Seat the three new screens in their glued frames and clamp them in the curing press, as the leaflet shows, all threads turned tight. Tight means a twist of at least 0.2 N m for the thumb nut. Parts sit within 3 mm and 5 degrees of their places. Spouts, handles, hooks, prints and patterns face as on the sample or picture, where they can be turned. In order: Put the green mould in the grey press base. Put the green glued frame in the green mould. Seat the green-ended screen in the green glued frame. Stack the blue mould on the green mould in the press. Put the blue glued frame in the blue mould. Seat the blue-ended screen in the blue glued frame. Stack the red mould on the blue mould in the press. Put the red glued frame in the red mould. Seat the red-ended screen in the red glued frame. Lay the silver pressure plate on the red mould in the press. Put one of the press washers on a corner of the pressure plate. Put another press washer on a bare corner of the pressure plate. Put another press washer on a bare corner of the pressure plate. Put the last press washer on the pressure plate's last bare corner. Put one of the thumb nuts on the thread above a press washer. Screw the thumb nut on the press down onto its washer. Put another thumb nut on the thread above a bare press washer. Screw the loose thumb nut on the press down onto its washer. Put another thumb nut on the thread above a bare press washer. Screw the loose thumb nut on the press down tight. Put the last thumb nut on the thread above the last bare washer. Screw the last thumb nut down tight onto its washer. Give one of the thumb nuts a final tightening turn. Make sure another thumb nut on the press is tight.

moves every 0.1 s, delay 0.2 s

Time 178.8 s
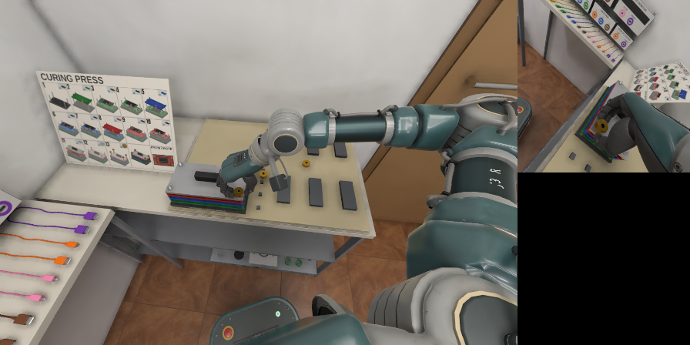C554 R486617320500600500400500492027t515527624i524568625m507569625r490541557l478541551e590557311 E483553

R500500499500451499500r500500505
R499499500500444500500t500502500i500496500m500497500r500500505l501499505
R498500499500441500500t500503500m500496500
R498500499501441499500t500503501m500496500
R499500499501441499500t500503501i499497500m500501500e449499518
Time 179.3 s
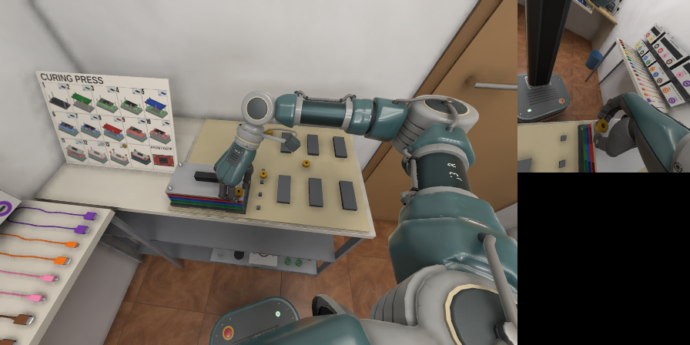C554 R486617320499600500454500411025t515527624i524566625m507567625r490540566l479539559e572564322 E483553

R499499499501448499500t500503500i499500500
R500499499501470499500t500504498i499498499m500497499r500500499l500500499
Rt501510497i499494498m499493498r500500497l500500498
R500500499501499499500t501512496i499492498m499492498l501500497
Rm500494498r500500497
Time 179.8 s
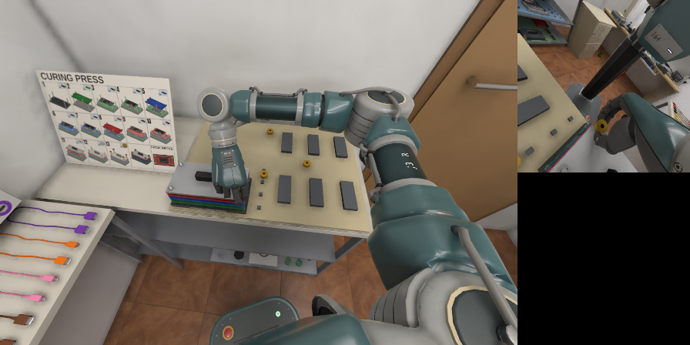C554 R486616320499600500522500403022t515529624i523565625m507566625r490540566l479539559e555563327 E483553

R499500500500500499500t500510498i500495499m500496499r500500497l501500497
Rr500500497
Rr500500497l500500497
R500500499501507500500m500495498r500500497
R501500499501529501500e525500494
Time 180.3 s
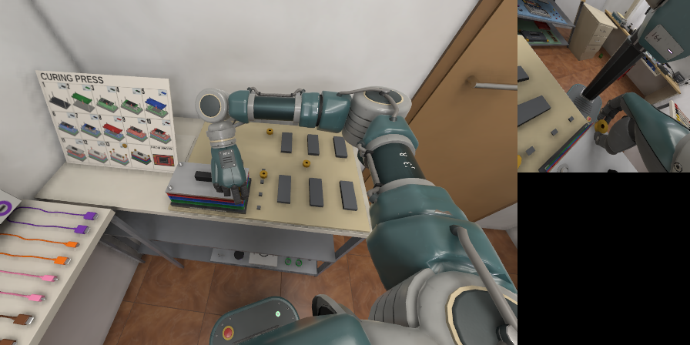C554 R486617320501600500523500403020t515529624i524564625m506565625r491540561l480539555e554563328 E483553

R501500499500549501500r500501498l500501498
R501500499500558501500t502510497i499494498m500494498
R500500498500559501500t503511497i498493498m500493498r499501498e550499479
R500500498500559501500t504512496r499501499l500501499
R500499499500557501500e545493475
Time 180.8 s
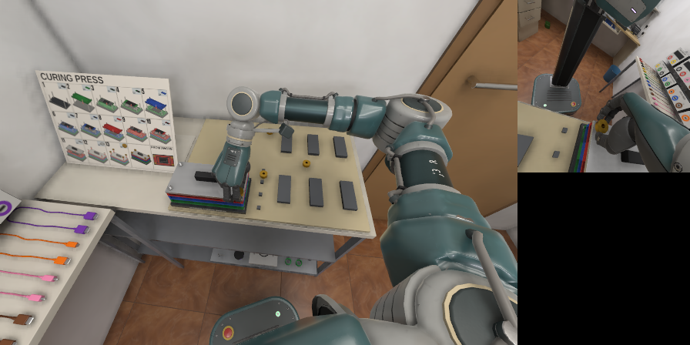C554 R486617320500600501452501412020t513530624i524564625m506565625r491540558l479540552e569564323 E483553

R500499498500551501500m500492497r500501499l500501499
R500500498500546501500i499492498r500502499l500501499
R499499498500543501500
R499499498500540501500
R499500498500539501500
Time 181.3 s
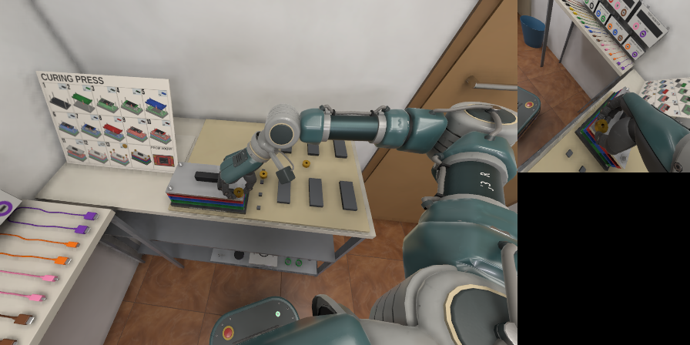C554 R486617320500600500400500497019t514530623i524564625m507565625r490543556l478541551e590561311 E483553

R499500498500540500500
R499499498500542500500
R499499498501544500500
R499499498501549500500
R499499498500555500500t502511497m499493497e451518527
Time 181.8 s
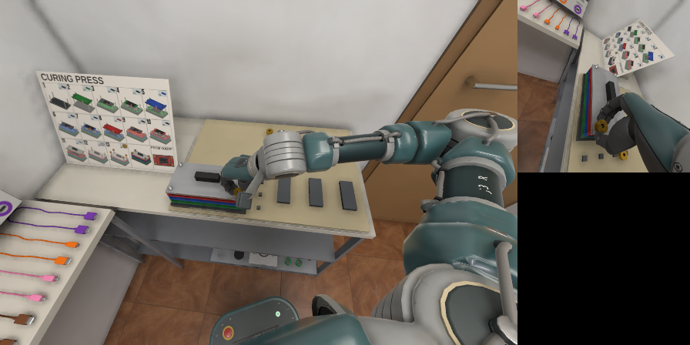C554 R486617320500600500426500567019t515530623i524564625m507565625r490543556l478541551e587565313 E483553

R498499499500556500500t501505499i499497499m500497499
R498499499500554500500t499500500i500501500m500501500e439518522
R499499498501532499500t500499500e461493516
R500499498501490498500t501499500i500502500m500502500e507472503
R501500498500459498500t501498500i500503500m500502500
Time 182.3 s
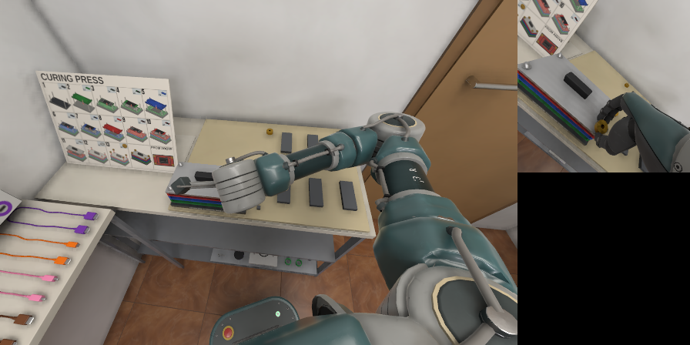C554 R486617319499600501503499600022t514529624i524565625m506566625r490543556l478541551e565574323 E483553

R502500498499445499500m500502500
R500499499500443499500
R499499499501448500500i500501500
R499500499500452500500i500501500r500499501l500499501
R500500500500456500500t500499500i500501500r500498502l500499502
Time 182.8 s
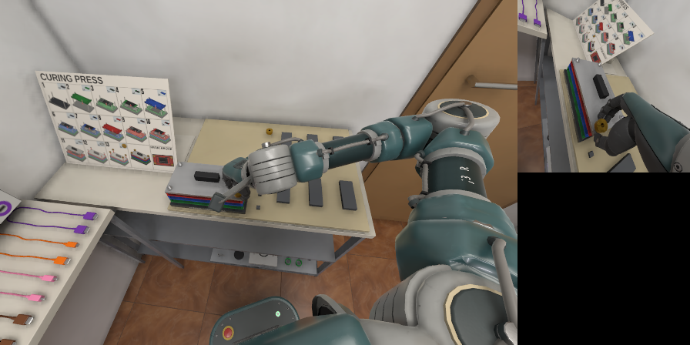C554 R486617320501600500425500567027t515527624i524568625m506569625r490543556l478541551e586561314 E483553

R500499500500460501500r500497503l501498503
R499499500500462501500r500498503l501499505
R499499500500463501500t500499500r500500502
R499500499500462500500m500501500r500500502l500500503
R499499499500461500500t501499501r500500502e485513510
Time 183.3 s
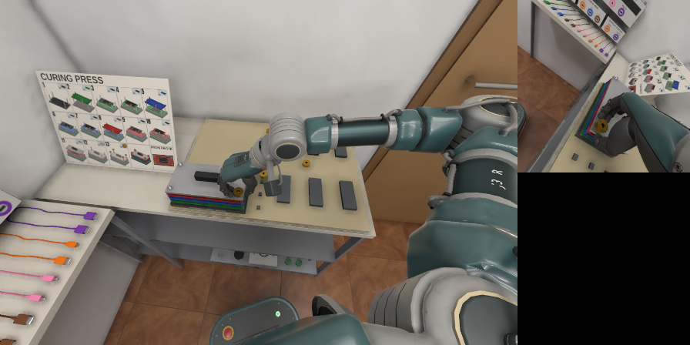C554 R486617320500600500400500498028t514526624i524569625m506569625r490540560l479539556e590557311 E483553

R499499499500457500500r500500502l500500502
R500500499500450499500r500500502
R499500499501444499500t500504500i499495500m500496500r500500504l501500502
R498500499501441500500t500506500m500495500
R499500499500441499500i500495500m500495500
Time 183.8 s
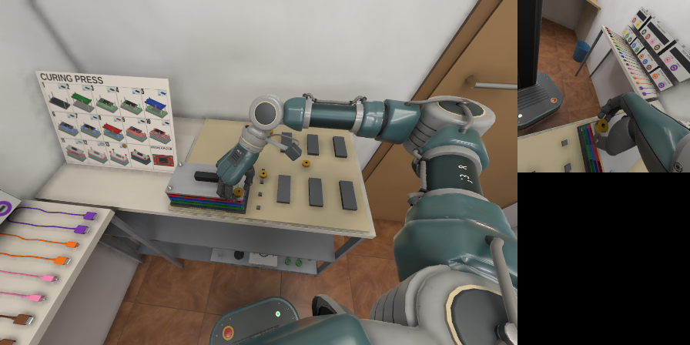C554 R486617320500600500429500430030t515525625i524569625m506570625r490540563l478539558e581562317 E483553

R499500499500441498500t500502499i500499499m500500499e448498518
R499500500501459499500t500507498i499497499m500498499r500501499l500500499
R500500499501504499500t500513496i499495498m500495498r500500497l500500497
R501500499501542500500t500513496i499493498e536501489
R502499499500557501500t500511497r500500497
